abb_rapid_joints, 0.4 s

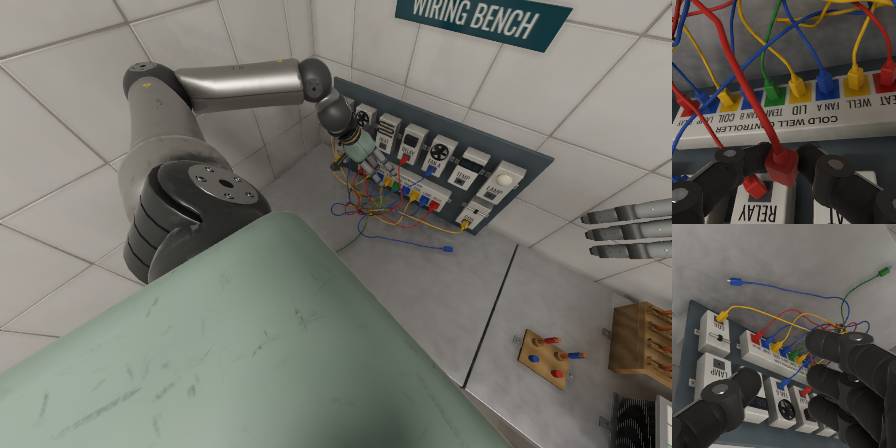R joints 130 41 -108 110 -58 36 22, 503 -73 1298, 5 44 -89, -87 46 18, 27, tips 0 -23 145, 23 21 146, 0 21 146, -23 21 146. L joints 44 86 -46 121 -58 -14 21, 526 394 1089, 53 -13 -84, 16 99 -5, 9, tips 0 16 144, 23 -78 145, 0 -12 145, -23 -78 145. Torso joints 860. Base. Camera 99 55 1573, 35 42 -84, 77 -64 0
T_ROB_R: MoveAbsJ [130.4,40.7,-108.0,109.8,-57.9,36.1,22.4], vmax, fine, tool0;
T_ROB_R: g_MoveTo 26.8;
T_ROB_R: Set_thumb [0.0,-23.1,144.8];
T_ROB_R: Set_index [23.0,21.5,146.3];
T_ROB_R: Set_middle [0.0,21.5,146.3];
T_ROB_R: Set_ring [-23.0,21.5,146.3];
T_ROB_L: MoveAbsJ [43.7,86.0,-46.0,121.1,-57.9,-13.7,20.6], vmax, fine, tool0;
T_ROB_L: g_MoveTo 9.4;
T_ROB_L: Set_thumb [0.0,15.6,144.0];
T_ROB_L: Set_index [23.0,-77.6,145.3];
T_ROB_L: Set_middle [0.0,-11.5,145.2];
T_ROB_L: Set_ring [-23.0,-77.9,145.3];
Set_torso [860.3];
Set_base [0.0,0.0,0.0];

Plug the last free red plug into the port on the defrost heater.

T_ROB_R: MoveAbsJ [130.4,40.7,-108.0,109.7,-57.9,36.1,22.4], vmax, fine, tool0;
T_ROB_R: g_MoveTo 26.7;
T_ROB_R: Set_thumb [0.0,-23.0,144.4];
T_ROB_R: Set_index [23.0,21.6,146.3];
T_ROB_R: Set_middle [0.0,21.6,146.3];
T_ROB_R: Set_ring [-23.0,21.6,146.3];
T_ROB_L: MoveAbsJ [42.0,83.0,-46.5,112.1,-52.4,-15.8,24.9], vmax, fine, tool0;
T_ROB_L: g_MoveTo 0.0;
T_ROB_L: Set_thumb [0.0,-18.1,123.2];
T_ROB_L: Set_index [23.0,-77.9,145.2];
T_ROB_L: Set_middle [0.0,34.1,109.7];
T_ROB_L: Set_ring [-23.0,-78.2,145.1];
